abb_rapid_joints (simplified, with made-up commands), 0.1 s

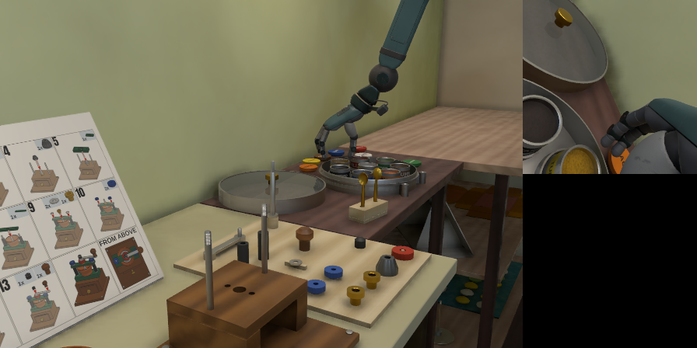R joints -12 65 96 -18 -14, 635 126 927, 5 -13 -99, 92 38 0, 55, tips 15 11 124, 24 81 125, 6 81 125. Torso joints 864. Base. Camera 160 1484 1250, 45 -86 -26, -89 -46 -1
MoveAbsJ [-11.6,64.9,95.8,-18.3,-13.6], v10, fine, tool0;
g_MoveTo 54.7;
Set_thumb [15.1,11.5,124.4];
Set_index [24.3,81.1,125.4];
Set_middle [6.4,81.2,125.3];
Set_torso [864.2];
Set_base [0.0,0.0,0.0];

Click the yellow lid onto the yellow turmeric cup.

MoveAbsJ [-8.4,66.7,89.8,-14.5,-16.9], v300, fine, tool0;
g_MoveTo 55.5;
Set_thumb [15.2,11.0,124.4];
Set_index [24.3,81.2,125.4];
Set_middle [6.4,81.6,125.3];
Set_base [-0.1,0.0,0.0];
